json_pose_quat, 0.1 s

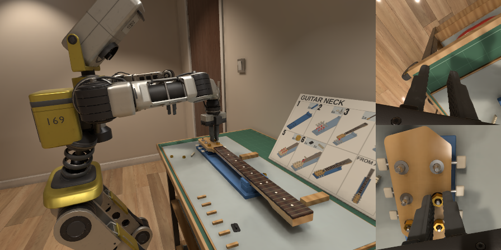R 525 31 75, -1 -1 -100, 100 5 -1, 13. L 437 346 164, 0 1 -100, 60 -80 0, 25. Base. Camera 40 -797 402, 38 89 -26, 91 -41 -8
{"right": {"position": [0.525, 0.031, 0.075], "rotation": [0.001, -0.688, -0.726, 0.005], "gripper": 0.013}, "left": {"position": [0.437, 0.346, 0.164], "rotation": [0.002, -0.949, -0.316, -0.003], "gripper": 0.025}, "base": [0.000, 0.000, 0.000]}

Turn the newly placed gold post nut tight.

{"right": {"position": [0.526, 0.032, 0.075], "rotation": [-0.003, -0.843, -0.538, 0.002], "gripper": 0.000}, "left": {"position": [0.438, 0.346, 0.164]}}
